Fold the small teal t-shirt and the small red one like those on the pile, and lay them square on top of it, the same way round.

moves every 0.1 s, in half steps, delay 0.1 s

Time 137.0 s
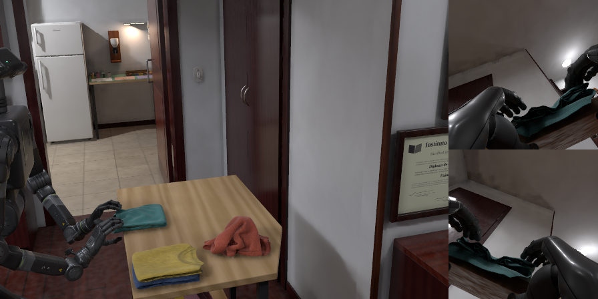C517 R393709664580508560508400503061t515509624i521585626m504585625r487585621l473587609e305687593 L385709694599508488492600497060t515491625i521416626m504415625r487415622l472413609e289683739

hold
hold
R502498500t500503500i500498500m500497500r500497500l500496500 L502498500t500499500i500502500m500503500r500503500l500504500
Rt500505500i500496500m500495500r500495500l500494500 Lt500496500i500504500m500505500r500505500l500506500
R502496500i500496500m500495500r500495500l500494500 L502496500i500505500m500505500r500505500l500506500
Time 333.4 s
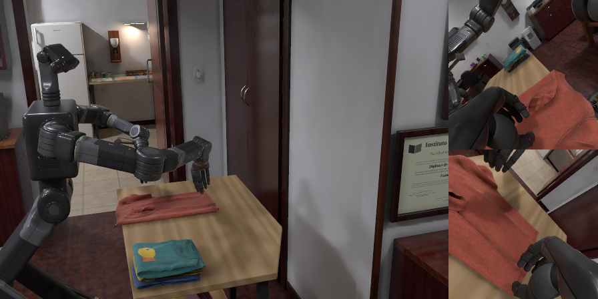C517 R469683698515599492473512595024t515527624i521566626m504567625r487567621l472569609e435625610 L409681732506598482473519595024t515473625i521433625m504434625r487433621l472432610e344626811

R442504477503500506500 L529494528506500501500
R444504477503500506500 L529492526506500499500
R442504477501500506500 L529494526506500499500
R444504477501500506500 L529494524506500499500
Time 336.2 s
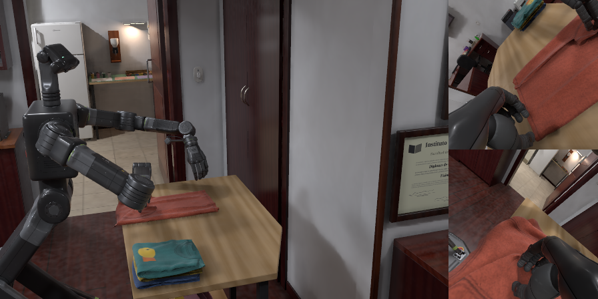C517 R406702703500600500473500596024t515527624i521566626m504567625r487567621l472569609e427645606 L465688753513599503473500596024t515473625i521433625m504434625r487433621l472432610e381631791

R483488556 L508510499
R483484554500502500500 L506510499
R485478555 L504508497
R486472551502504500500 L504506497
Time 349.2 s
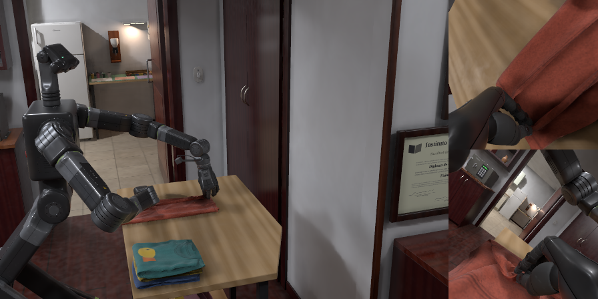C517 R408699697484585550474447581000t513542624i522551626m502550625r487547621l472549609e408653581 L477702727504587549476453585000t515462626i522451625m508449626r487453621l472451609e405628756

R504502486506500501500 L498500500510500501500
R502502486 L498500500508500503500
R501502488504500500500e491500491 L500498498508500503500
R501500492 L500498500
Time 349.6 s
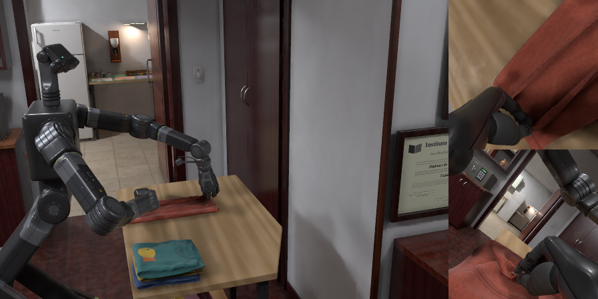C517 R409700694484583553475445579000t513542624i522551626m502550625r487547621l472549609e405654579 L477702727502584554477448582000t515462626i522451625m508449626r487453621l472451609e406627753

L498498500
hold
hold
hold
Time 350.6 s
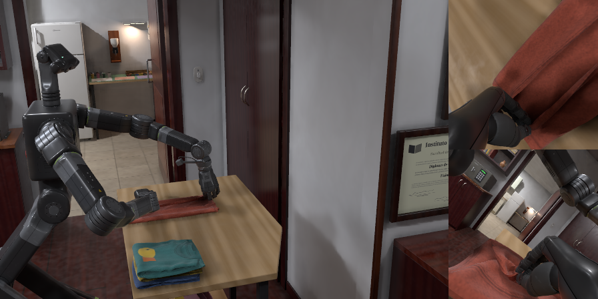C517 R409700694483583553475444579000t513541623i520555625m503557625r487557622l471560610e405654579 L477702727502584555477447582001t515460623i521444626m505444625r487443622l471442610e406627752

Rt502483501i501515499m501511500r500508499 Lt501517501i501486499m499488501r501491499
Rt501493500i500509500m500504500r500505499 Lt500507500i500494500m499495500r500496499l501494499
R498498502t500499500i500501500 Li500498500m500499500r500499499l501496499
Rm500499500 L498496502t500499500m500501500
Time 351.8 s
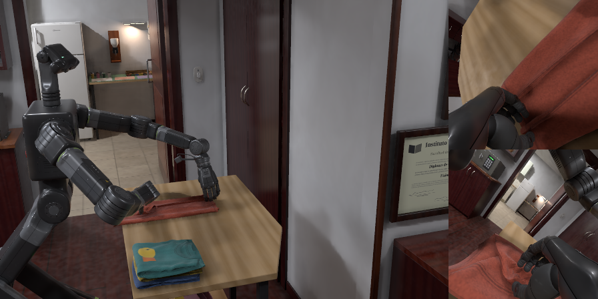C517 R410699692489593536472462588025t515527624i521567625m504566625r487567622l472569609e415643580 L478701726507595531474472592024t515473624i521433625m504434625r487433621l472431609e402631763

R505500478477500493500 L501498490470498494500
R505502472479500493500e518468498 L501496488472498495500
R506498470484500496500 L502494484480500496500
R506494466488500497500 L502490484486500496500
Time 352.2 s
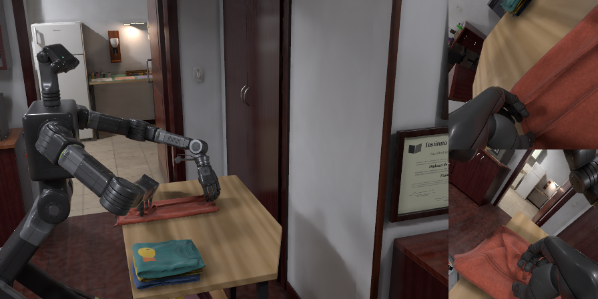C517 R411700686493597522471477593025t515527624i521567625m504566625r487567622l472569609e418637580 L478701722511599513473490596024t515473624i521433625m504434625r487433621l472431609e399635766

R508484465 L502478486e502488502
R508476465 L501466492
R506462468 L500454498
R503454476 L496454503
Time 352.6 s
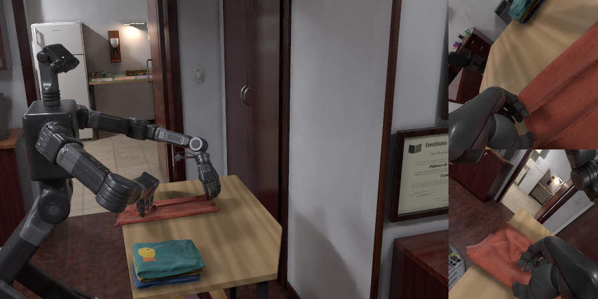C517 R413695678494598520470479593025t515527624i521567625m504566625r487567622l472569609e415632574 L479695720512599511473493596024t515473624i521433625m504434625r487433621l472431609e399632767

R501466488 L495466505
hold
hold
hold
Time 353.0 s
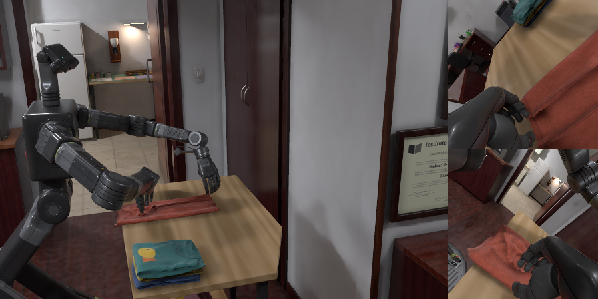C517 R414691677494598520470479593025t515527624i521567625m504566625r487567622l472569609e415630572 L479691721512599511473493596024t515473624i521433625m504434625r487433621l472431609e399631768

hold
R526490505498514502500 L497492512496488502500
R551482510494528503500 L495486522494476503500
R567478516492534503500 L494486530491470505500
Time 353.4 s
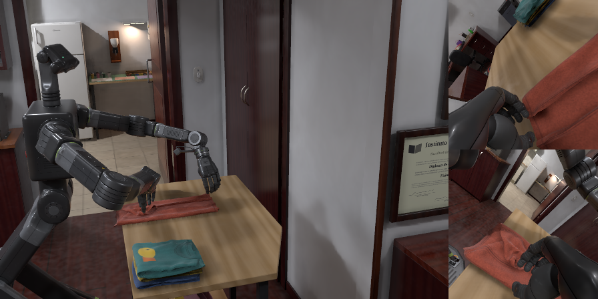C517 R419689677494598518480481596025t515527624i521567625m504566625r487567622l472569609e416629572 L478690723510599509465495593024t515473624i521433625m504434625r487433621l472431609e398630771

R565480516492534501500 L495486528491468505500
R565480514494534501500 L495486526491468505500
R565480514494534501500e520486519 L495486526493470505500
R563480514494534503500 L495486526493470505500
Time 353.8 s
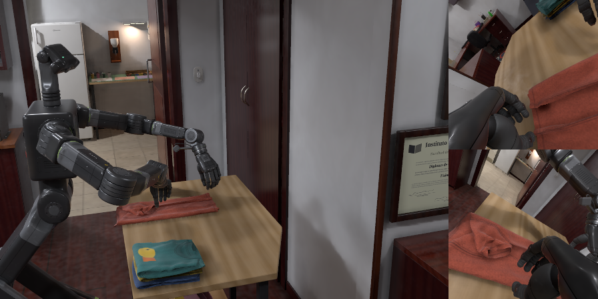C517 R434686681497599514504486599025t515527624i521567625m504566625r487567622l472569609e419627576 L478688728504600505445498583024t515473624i521433625m504434625r487433621l472431609e394630778

R563482516494534503500 L495488526493470505500e485488526
R564486518494534501500 L495490522491470505500e485488524
R564490522494532501500 L496494520492470503500
R564496524494532503500 L496500514494470503500
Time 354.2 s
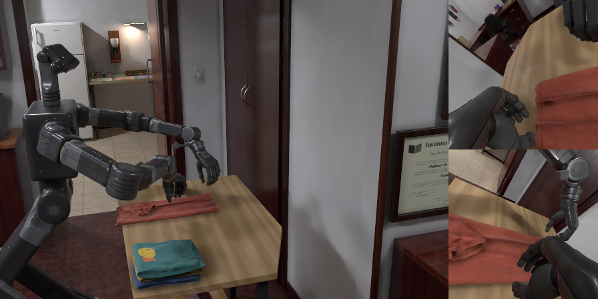C517 R447683684497599510528491595025t515527624i521567625m504566625r487567622l472569609e424626581 L477686732500600500428501569024t515473624i521433625m504434625r487433621l472431609e391628783

R563502528495532505500 L499504510496470503500
R563506532498530504500 L499506506496470503500
R563510532498530504500 L501506506496468502500
R562510534498530504500 L500510504496468502500
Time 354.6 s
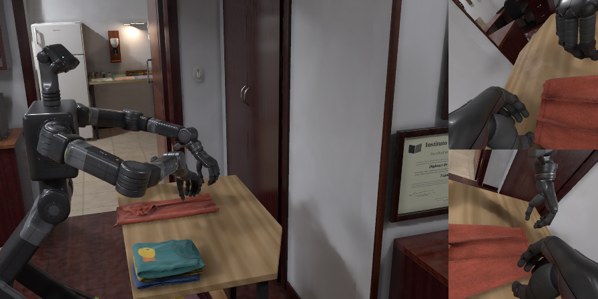C517 R461685691495600508549495587025t515527624i521567625m504566625r487567622l472569609e428628591 L477688734499600496414501551024t515473624i521433625m504434625r487433621l472431609e389628785

R564510534498530504500e523506557 L500510502496470503500
R562512534498530504500e521504559 L500510502496470503500
R561516532498530504500 L500512502496470502500
R555522531498530502500 L500518502496470502500
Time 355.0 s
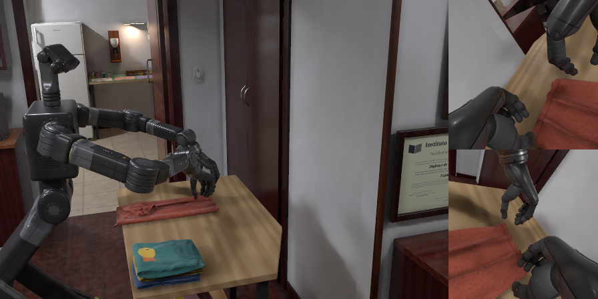C517 R474688698493599508567499574025t515527624i521567625m504566625r487567622l472569609e432630603 L478690735498600492405501531024t515473624i521433625m504434625r487433621l472431609e388628785

R551530530498526502500 L500522502496472502500
R549538530500524500500 L500526500498472502500
R543540527500520498500 L498528500498474500500e503512492
R524528517500512498500 L496518498498484500500e503506494
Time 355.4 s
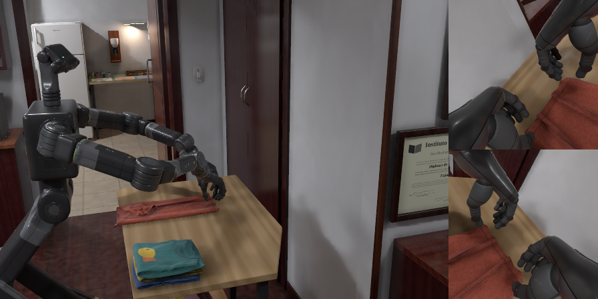C517 R485695704493599508579501561025t515527624i521567625m504566625r487567622l472569609e433634616 L478696735499599490401500512024t515473624i521433625m504434625r487433621l472431609e388632784

hold
L498496498
hold
hold
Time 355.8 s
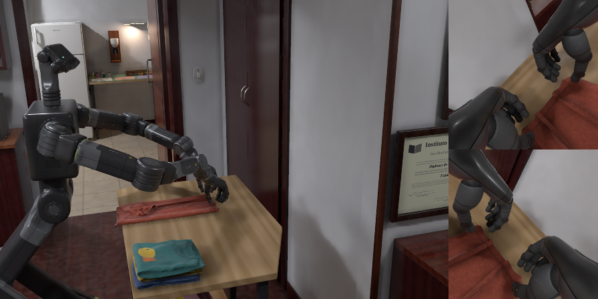C517 R486697705494599508580500560025t515527624i521567625m504566625r487567622l472569609e433635617 L478697735499599489400500509024t515473624i521433625m504434625r487433621l472431609e388632784

R500498500
R500500500 L498500500
R500506500500500502500 L498506500502500502500
R500512500498500502500 L500514500502500504500
R500516500498500504500 L500518500502500504500
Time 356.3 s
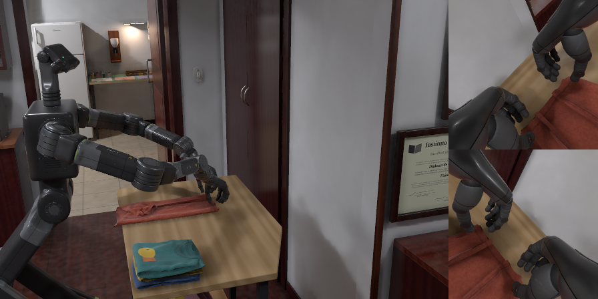C517 R486698705493599508580501560025t515527624i521567625m504566625r487567622l472569609e433635618 L478698735498599489400499509024t515473624i521433625m504434625r487433621l472431609e389632783

R500518500498500504500 L500518502500500504500
R502518500498500504500 L500518502500500504500
R502518500498500504500 L500518500502500504500
R500518500498500504500 L500518500502500504500
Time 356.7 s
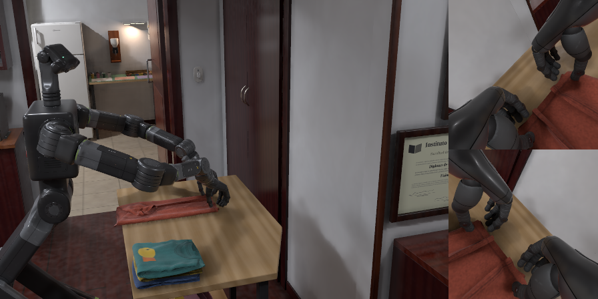C517 R487702705490599506580504560025t515527624i521567625m504566625r487567622l472569609e433637622 L478703735495599490401496509024t515473624i521433625m504434625r487433621l472431609e390634781

R500518498498500502500 L500516500502500504500r500502500l500501500
R500510498498500502500 L500508500t500495500i500502500m500501500r500505500l500505500
R498502500 Lt500491498i500504499m500502500r500505500
Lt500490498i500505499
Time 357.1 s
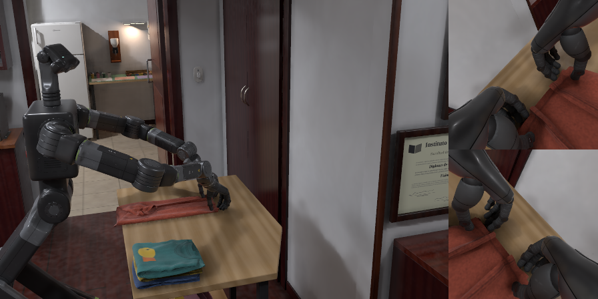C517 R487705705488599504580507560024t515527624i521567625m504566625r487567622l472569609e433637623 L478705735493599490401494509022t516472624i521434625m504434625r487436621l472434609e391634779

Rt500501500m500500501 Lt500494499m500502500r500503500l500502500
Lt500499500i500501500l500502500
Lt500502500r500502500l500502500
Lt500502501i500499501l500502500
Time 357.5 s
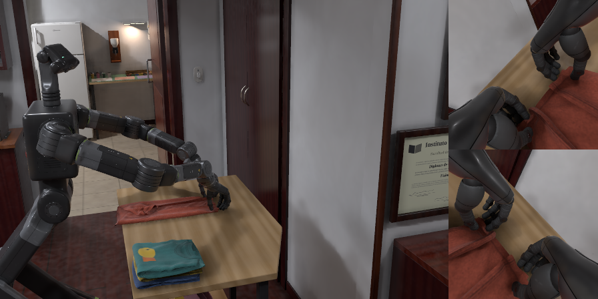C517 R487705705488599504580507560024t515527624i521567625m504566625r487567622l472569609e433637623 L478705735493599490401494509014t516466623i521438625m504437624r487440621l472439609e391635779

Rl500499500 Lt500503501r500501500
Rt500505500i500495500m500495500r500495500l500495500 Lt500492498i499504499m500503500
R496502498 L496502500t502478492i499513496m500507498r500501500l500501500
R494502497t500505500i500495500m500495500r500495500l501495500 L494502499t504467483i499519492m500511496r500501500
Rt500505500i500495500m500495500r500495500l501495500 Lt504472485i499516494r500502500l500502500
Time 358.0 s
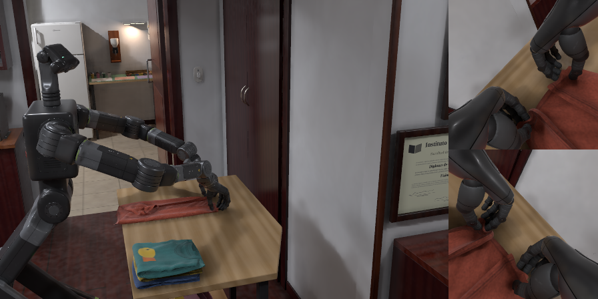C517 R487705705488599504580507560016t515530625i521562625m504561625r487562622l472564609e433637623 L478705735493599490401493509001t517457621i521442624m504441624r487441621l472440609e391635779

R494502497t500505500i500495500m500495500r500495500l500495500 L496500502t503473485i499517493m501508497r500502500
Rt500506500i500494500m500495500r500495500l500495500 L496500500m501508497r500502500l500502500
Rt500507500i500494500m500495500r500495500l500495500 L496500500t503473485i501519492m501509497r500502500l500502500
R496502500t500507500i500493500m500495500r500495500l500495500 L496500500t504473485r500502500l500502500
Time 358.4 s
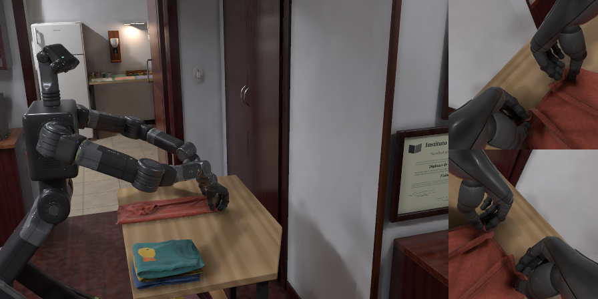C517 R486705705488599504580507560007t515534625i521556626m504555626r487556622l472557609e433637623 L478705735493599490401494509000t517456621i520441624m504443624r487444621l472442609e390635779

R494504499t500507499i500493499m500494500r500495500l500495500 L496500500m500509497r500502500l500502500
R494504497t500503498i500492498m500494499r500495500l500495500 Lt502472484i498520492r500502500
R494504497t500505498i500495498r500494500l500495500 L496502498t502472484i497521492m500509497r500502500l500502500
R494504497t502522493i498489496m500495497 L494502499m500508496r500502500
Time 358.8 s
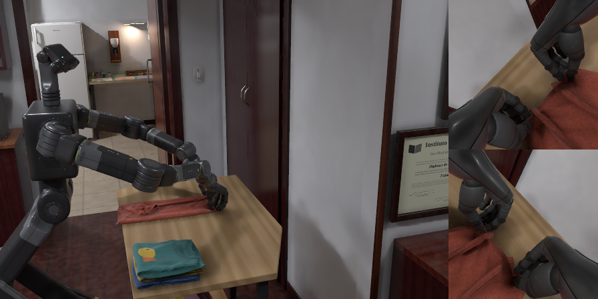C517 R486705705488599504580507560001t515535625i522551626m504550626r487549622l472551609e433637622 L477705735493599490401494509000t518454621i523441625m504445624r487446622l472444609e390635780

R492504497t504536484i497483492m501493495 L494502499t502473484i497522491m501509496r500502500l500502500
Rt506545476i497477488m501490493 L494502499t503472484
Li498523490
Rt505542476 L496504500500500502500
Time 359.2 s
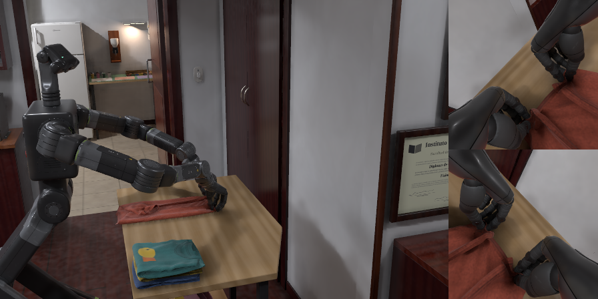C517 R485705705488599504580507560000t515540625i522553626m502551625r487547622l472549609e432638622 L477705735493599490401494509000t517454621i521441625m505446624r487448622l472446609e390635780

Lm500509496r500501500
Ri497474488 Ll501501500
Rm503489495
Ri497474487
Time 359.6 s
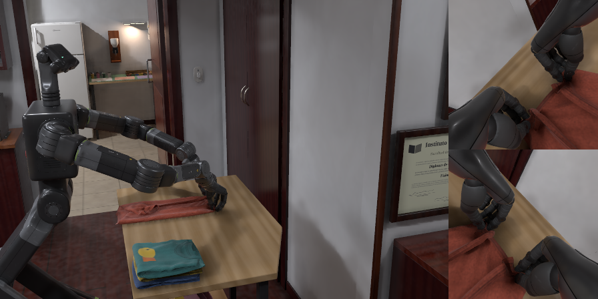C517 R485705705488599505580507560000t515540625i521553626m502551625r487547622l472549609e432638622 L477705735493599490401493509000t517454621i520441626m504446624r487449622l473447609e390635780

R496496498500500498500t506541476i497474487 L496496502500500500500
R492478497502500496500e504486482 L492478499500500496500
R491462495505500493500m502488494 L490462499499498492500m501509496
R489452495505500491500t505541477 L486452496499500490500t503474485i500523490
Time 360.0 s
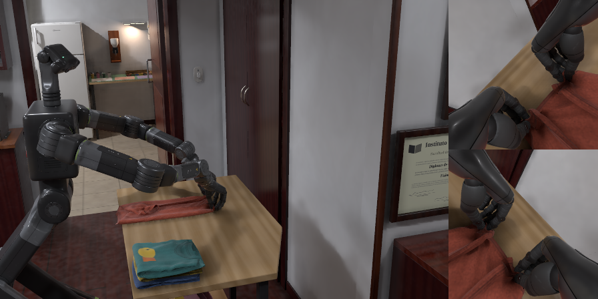C517 R485701705491599506580504560000t516541624i522553627m503550625r487547622l472549609e433635618 L476702735495599490400496509000t516454621i520440626m504446624r487449622l473447609e388634782

R487454494507500491500 L484452496499500488500t502480490i500519493m501506497
R486452496507500491500i496473487 L484452496497500488500t501488495i500514495m500504498
R486454496507500489500 L484456496497500488500t500490497i500513496m500504499
R485456494507500489500 L484458496499500488500t500490496e483486524
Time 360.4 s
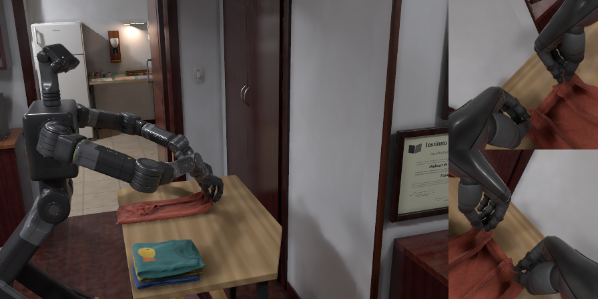C517 R482692704498599511580495560000t516542625i522554627m502549625r487547622l472549609e433634612 L474692734504599489401505509000t517455622i520441626m504446625r487449622l473447609e384631788

R481458494507500491500 L480458496499500488500r500501500
R479458493507500491500 L478458495497500488500t500489495i500514495l500501500
R477460493507500491500 L477460493497500488500
R473464493507500491500 L474462495499500488500
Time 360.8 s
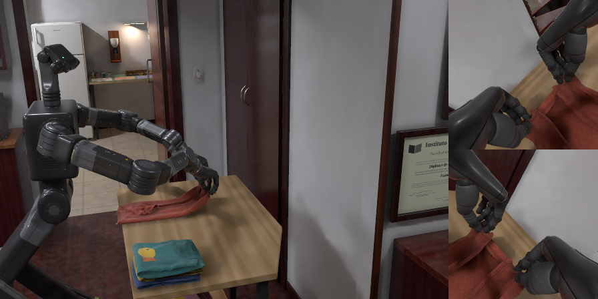C517 R479684703505598516579486559000t516542625i522554627m502549625r487547622l472549609e432633605 L470684733513598488401514509000t517455622i521441626m504446625r487450622l473448609e380630793

R473464493507500489500e493494471 L473462493499500488500
R471464490507500489500 L471464492497500488500
R469466490509500489500i496472486 L469468492497500488500
R467468490509500489500 L467468492498500486500
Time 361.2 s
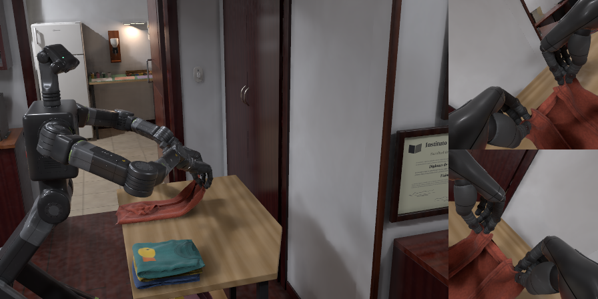C517 R473676701513597522578476558000t516542625i522554627m502549625r487547622l472549609e430633599 L464676732522597487403524508000t517455622i522441626m504446625r487450622l473448609e375630797

R465470490509500489500 L463470489500500486500
R463470489507500489500 L463470491500500486500
R471476490507500491500 L471476492497500488500
R482486496 L484486496
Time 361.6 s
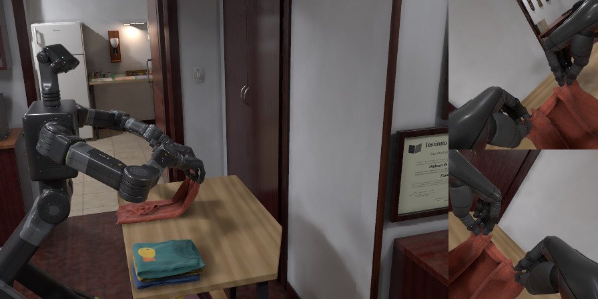C517 R467670700520594528576467556000t515542624i522554627m502549625r487547622l472549609e427634593 L458671730532594486406533508000t517455622i522441626m504446625r487450621l473448609e369632800

L494496497500500498500
R500498500
hold
R498498500500500498500
